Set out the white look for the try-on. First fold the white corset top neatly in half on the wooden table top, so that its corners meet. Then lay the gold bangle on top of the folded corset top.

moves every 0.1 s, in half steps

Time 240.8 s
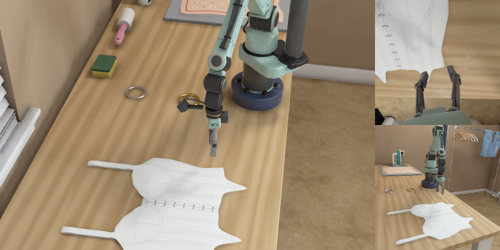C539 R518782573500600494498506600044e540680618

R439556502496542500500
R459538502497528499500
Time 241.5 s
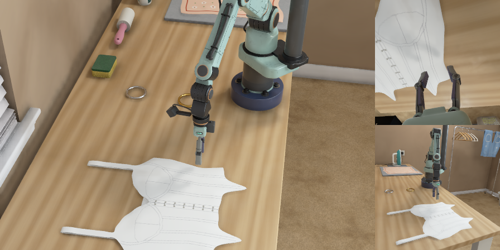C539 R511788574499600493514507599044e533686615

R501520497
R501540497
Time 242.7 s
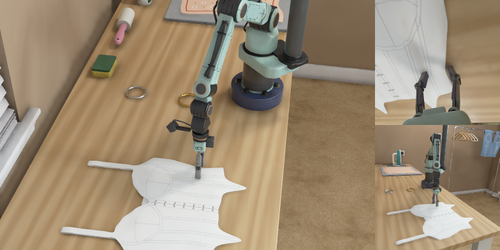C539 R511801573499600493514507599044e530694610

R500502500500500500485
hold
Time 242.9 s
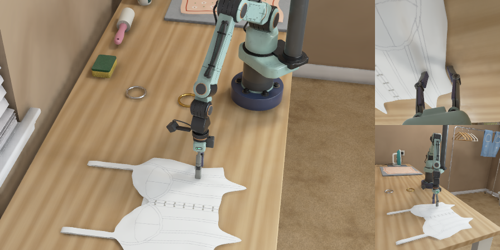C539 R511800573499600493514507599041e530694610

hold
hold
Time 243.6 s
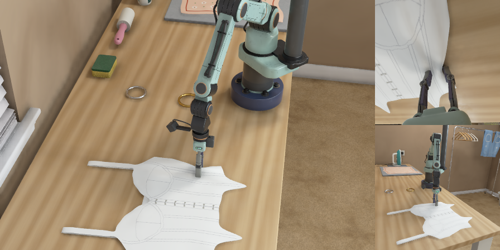C539 R511800573499600492514508599027e531694610

R501500502502500499490
R501502502502500499490
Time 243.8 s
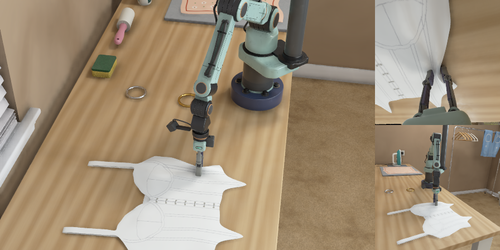C539 R511800573499600492514508599015e531694610

R501502502502500499491
R501502502500500500494
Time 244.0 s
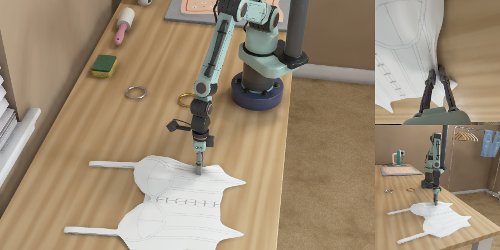C539 R511800572499600492514508599007e531694610

R501502502500500500495
hold
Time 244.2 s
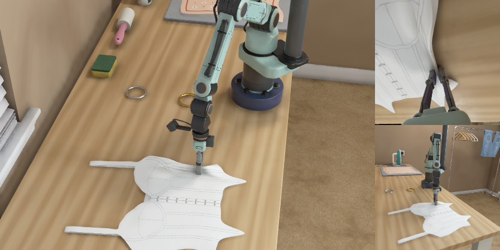C539 R511800572499600492514508599006e531694610

hold
R513482509502502499500
R528460518504504500500
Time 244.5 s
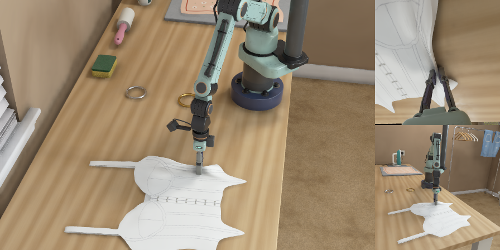C539 R511799573499600492514508599006e531693610

R545438525506506499500
R556424531506508499500
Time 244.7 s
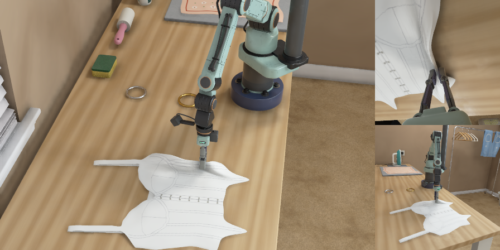C539 R514795575499600493516507599006e533689612

R565422536505508497500
R571424540505510497500
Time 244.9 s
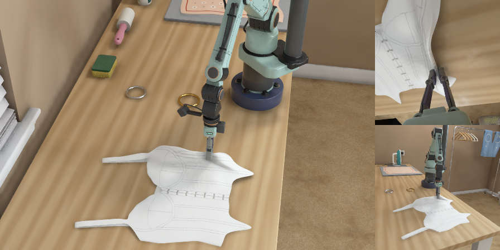C539 R519789577499600495518505598006e537683616

R575432542506510499500
R576440544508510498500
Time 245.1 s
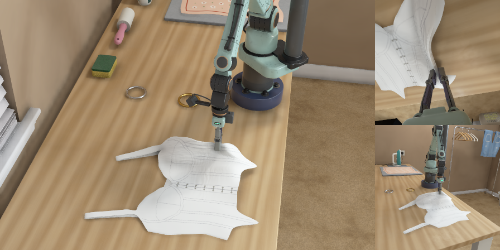C539 R524784580499600496520504598006e540678620

R570452540508508498500
R557464533506508499500
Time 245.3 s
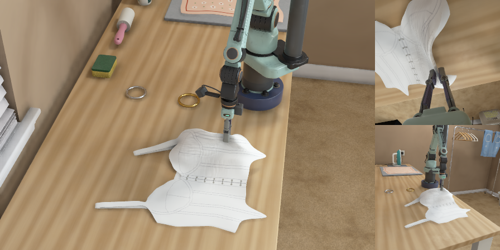C539 R531778584500600498523502597006e544674624

R538478520
R520488510
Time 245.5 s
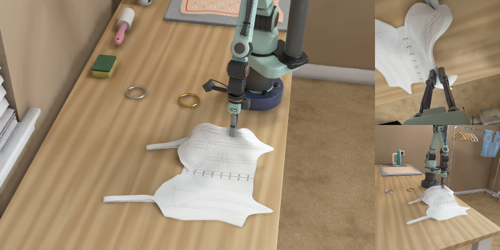C539 R535776586500600499525501597006e546672626

hold
R503498501
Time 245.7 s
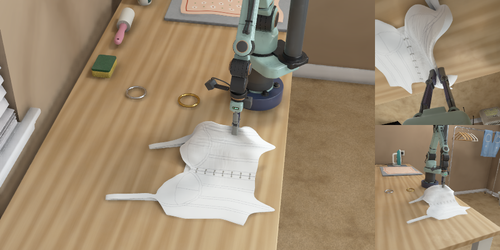C539 R536776587499600500526500597006e546671627

hold
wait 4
R500498496
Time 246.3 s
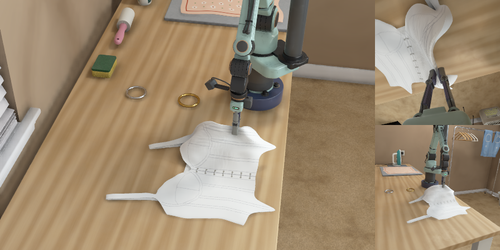C539 R536775587500600500526500597006e546671627

R497490479502500499500
R495478456
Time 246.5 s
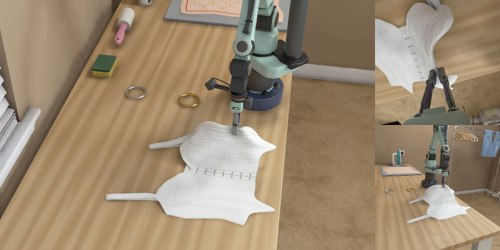C539 R536775586500600500526500597006e546671627

R491470429504500498500
R487470411505500497500
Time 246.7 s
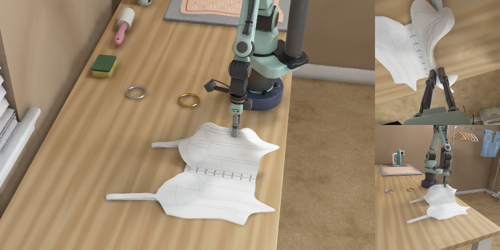C539 R535772579500600501525499597006e546672625

R484480399505500497500
R482492396508500498500
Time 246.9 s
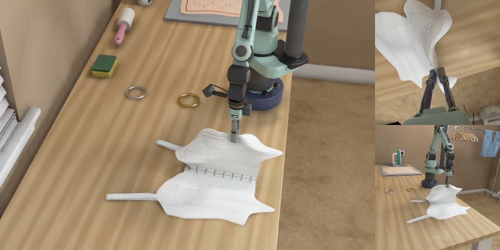C539 R534771571501600503525497597006e545675621

R480510397508500498500
R480528399508500498500
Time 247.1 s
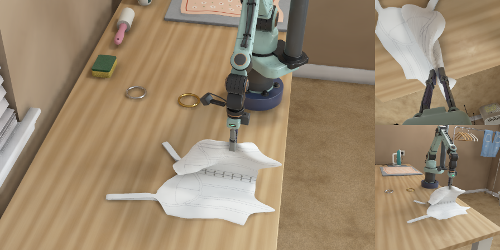C539 R532771563501600506525494597006e544681616

R479544402508500498500
R478554406508500498500
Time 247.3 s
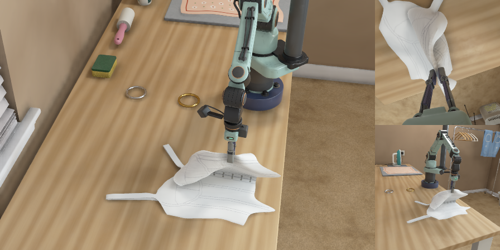C539 R531775555502600508525491596006e543688609

R480566414508500498500
R482576424507500497500
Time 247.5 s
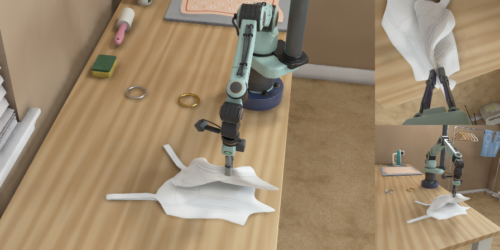C539 R529780548503599511525489596006e542698603

R485582439505500497500
R488580450505500497500
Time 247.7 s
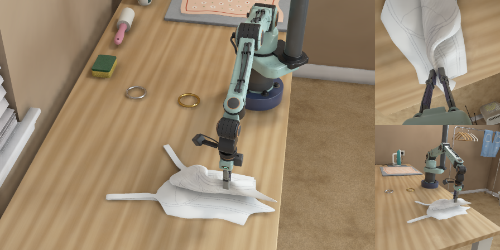C539 R528787543504599513525486596006e542709598

R492568464
R495552476502500499529
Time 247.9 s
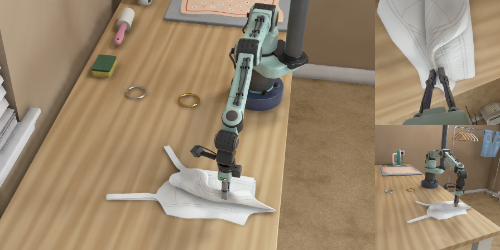C539 R527793540504599514525485596006e541719595

R496530486
hold
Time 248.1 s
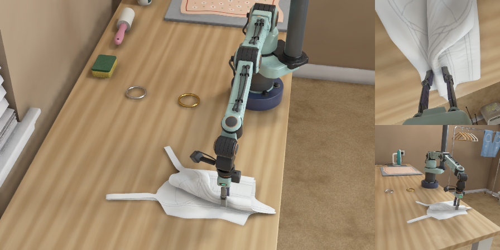C539 R527795539504599515525485596030e541725595

R498504496
R499500498
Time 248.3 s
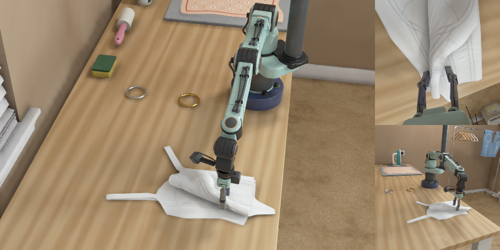C539 R527796539504599514525485596035e541726595

hold
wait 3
R499474498500502500504
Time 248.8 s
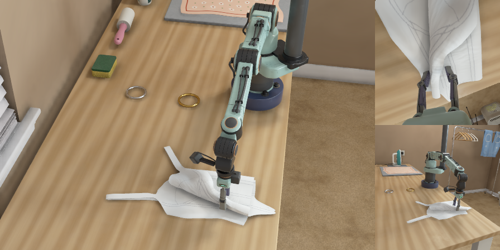C539 R527795539504599514525485596035e541726594

R495448503498504501509
R482422522499514503500
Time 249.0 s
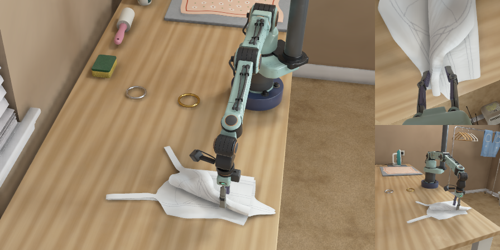C539 R527792539504599514526485595035e541724595

R467418548497526504500
R451436580495538504500
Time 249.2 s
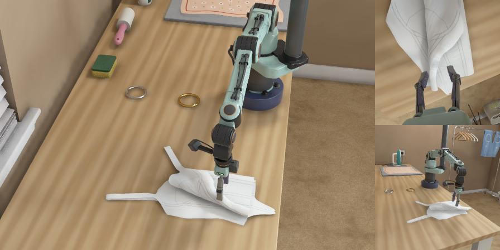C539 R525786541504599513531486594044e540715597

R441462605494548505500
R434484619494554507500e456386576
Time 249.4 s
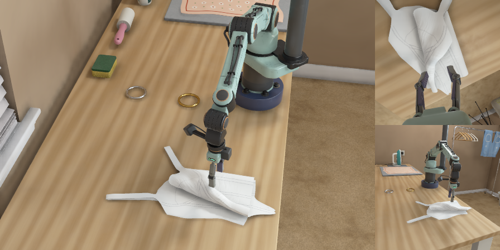C539 R520781549504599511543489590044e536703602

R433496626494556507500e458406575
R433502626494558507500e460422576
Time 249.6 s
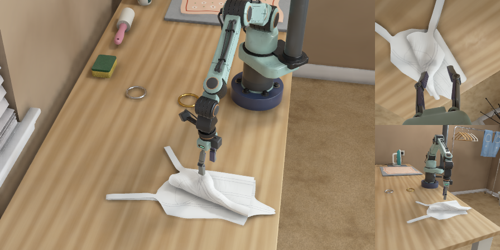C539 R514781558504600508557491582044e533695608

R433504626494558505500e460434576
R433504626494558505500
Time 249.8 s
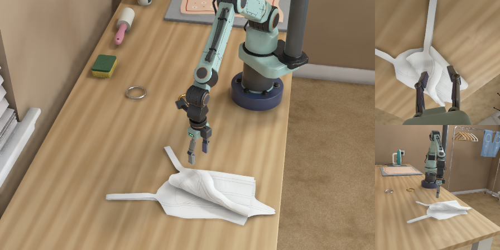C539 R510781566503600506566493574044e529689614

R434504623494556505500
R439504615495552504500
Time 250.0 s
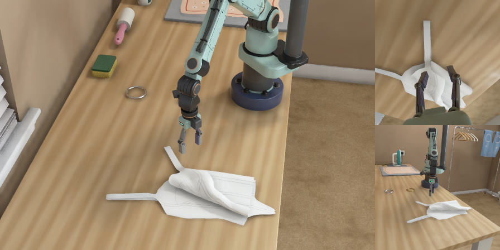C539 R504781576503600504578496563044e526685620

R445502600495546504500
R456502580497538504500
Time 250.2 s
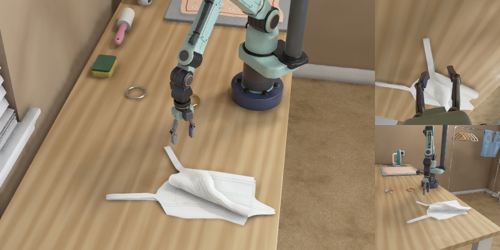C539 R498782587502600501588498548044e524682625

R466500560497528504500
R480502538499518503500
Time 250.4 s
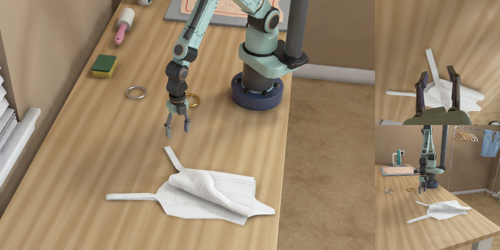C539 R495782593501600500592499540044e522681628

R490500520
hold
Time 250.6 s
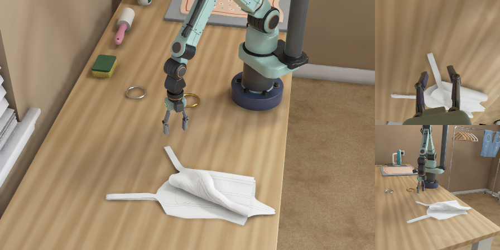C539 R494782595500600500593500536044e522680630

hold
hold
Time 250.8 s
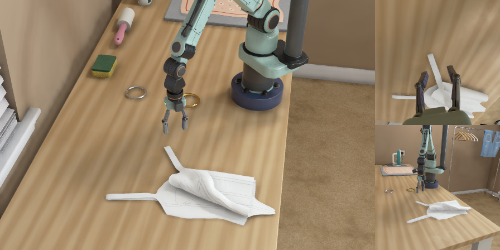C539 R494782595500600500593500536044e522680630

R492520497
R485540496500498500500
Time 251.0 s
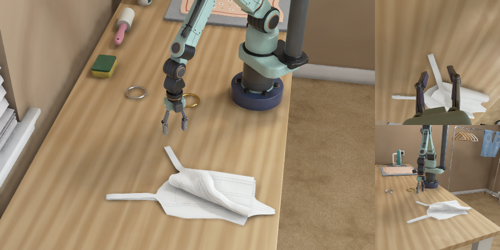C539 R493783595500600500593500536044e522681629

R480560494500496500500
R478570495
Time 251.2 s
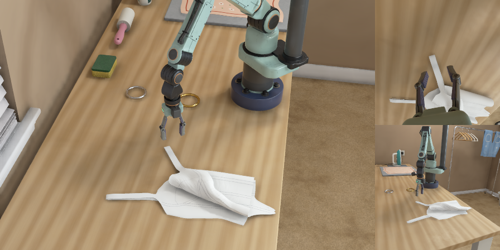C539 R491788595500600500593500537044e519684628

R480572496
R486570498500498500500
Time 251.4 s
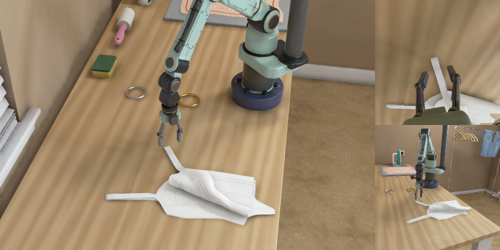C539 R490794594500600500593500538044e517688625

R491558500
R496544500
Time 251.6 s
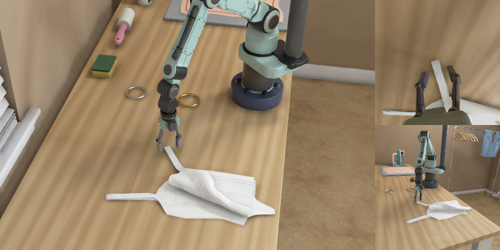C539 R489799594500600500592500538044e514692624

R498526501
hold
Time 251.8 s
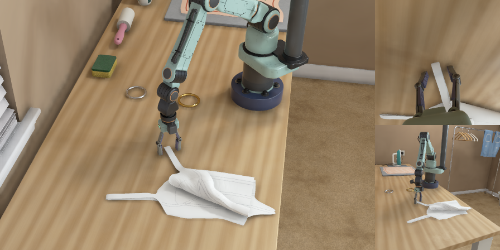C539 R489801594500600500592500538044e514694623

hold
hold
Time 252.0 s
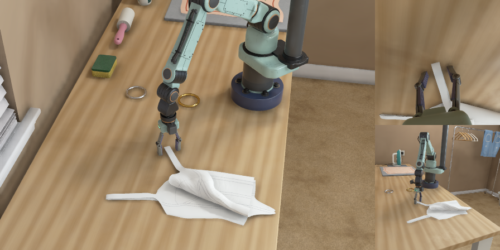C539 R489801594500600500592500538044e513694623

R500500500500500500490
R500500500500500500490
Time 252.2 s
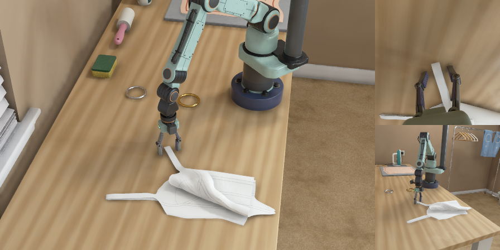C539 R489801594500600500592500538043e513694623

R500500500500500500490
R500500500500500500462
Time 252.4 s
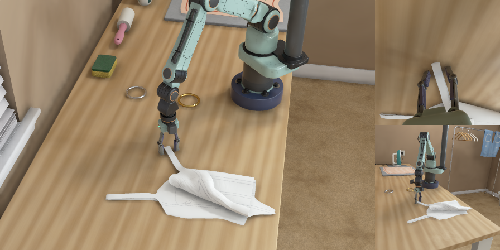C539 R489801594500600500592500538035e513694623

hold
hold
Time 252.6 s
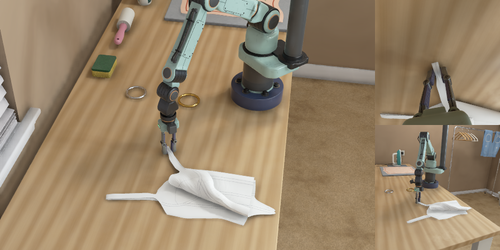C539 R489800594500600500592500538015e514694623

hold
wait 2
R491480491499492503500
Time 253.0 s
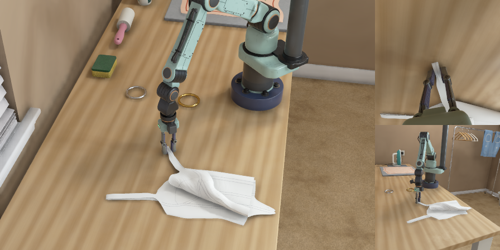C539 R489800594500600500592500538015e514694623

R479458479498484505500
R461434459498470510500
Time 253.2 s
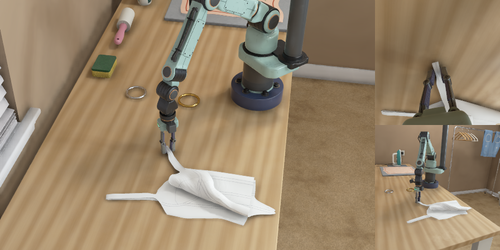C539 R488799594499600500592501540015e514693623

R448426445496458515500
R436430428496446520500
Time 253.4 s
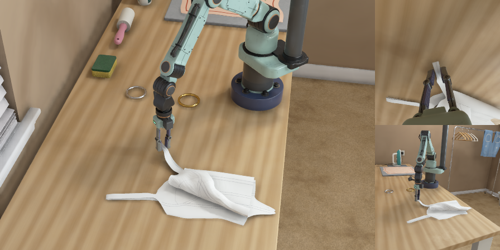C539 R485794590497600499588503547015e516691623

R429440418495436522500
R425454411496430524500
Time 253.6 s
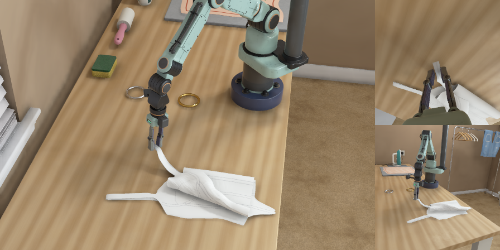C539 R478787583490599496576510564015e518691621

R423468406495428527500
R423486401493424528500
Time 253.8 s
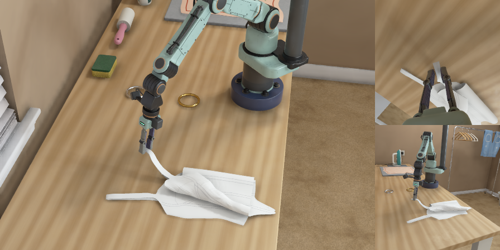C539 R472784575485598492561516578015e518694619

R426504398493424528500
R430524398493424528500
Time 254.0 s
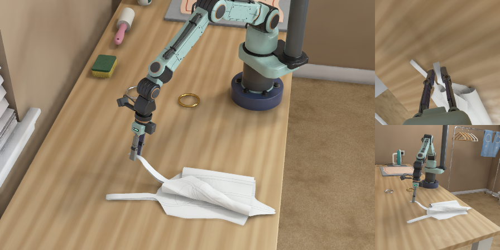C539 R466784567480597486542521588015e517699615

R434538401495426527500
R443552412494434525500
